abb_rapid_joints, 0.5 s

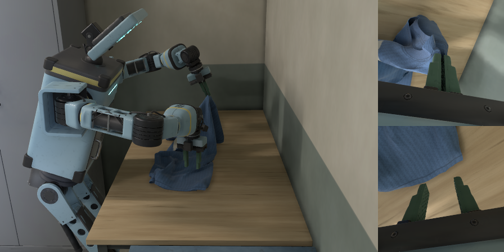R joints 106 32 -97 102 85 -82 4, 470 -129 117, 0 0 -100, 92 -39 0, 41. L joints 110 59 -75 108 78 -88 -43, 537 314 288, 39 -1 -92, 92 -1 39, 3. Torso joints 457. Base. Camera 529 -1630 831, -4 94 -34, 100 3 -3
T_ROB_R: MoveAbsJ [106.5,32.4,-97.3,102.4,85.0,-81.9,3.8], vmax, fine, tool0;
T_ROB_R: g_MoveTo 41.1;
T_ROB_L: MoveAbsJ [110.5,59.3,-75.5,108.3,78.1,-88.3,-43.2], vmax, fine, tool0;
T_ROB_L: g_MoveTo 2.7;
Set_torso [457.4];
Set_base [0.0,0.0,0.0];

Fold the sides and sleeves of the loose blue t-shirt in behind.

T_ROB_R: MoveAbsJ [106.6,37.4,-97.5,96.6,86.0,-80.7,-26.5], vmax, fine, tool0;
T_ROB_L: MoveAbsJ [110.5,59.3,-75.5,108.3,78.2,-88.4,-43.2], vmax, fine, tool0;
T_ROB_L: g_MoveTo 2.1;
Set_base [0.2,0.0,0.0];
